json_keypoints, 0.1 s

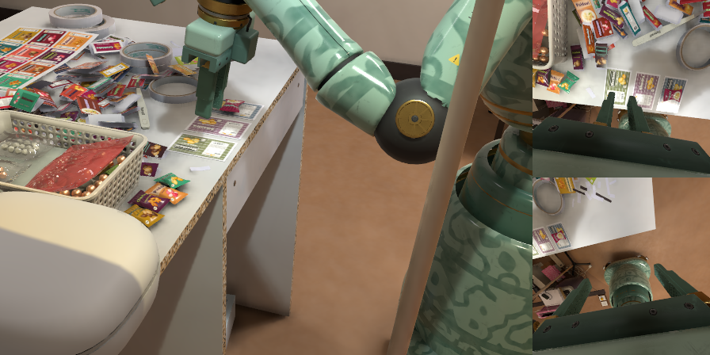R 405 -22 201, 0 0 -100, 0 -100 0, 110. L 494 294 64, 16 -1 -99, -8 -100 0, 23. Camera 213 1022 429, 22 -82 -52, -96 -28 4
{"right": {"points": [405.2, -21.5, 321.3, 405.1, 43.5, 201.3, 405.0, -86.5, 201.4]}, "left": {"points": [474.4, 295.4, 182.1, 491.9, 272.4, 63.7, 495.4, 315.4, 63.7]}}

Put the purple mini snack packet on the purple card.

{"right": {"points": [405.2, -21.3, 321.2, 405.1, 43.7, 201.2, 405.0, -86.3, 201.3]}, "left": {"points": [478.0, 347.6, 184.4, 496.0, 329.0, 65.9, 500.1, 363.9, 66.2]}}
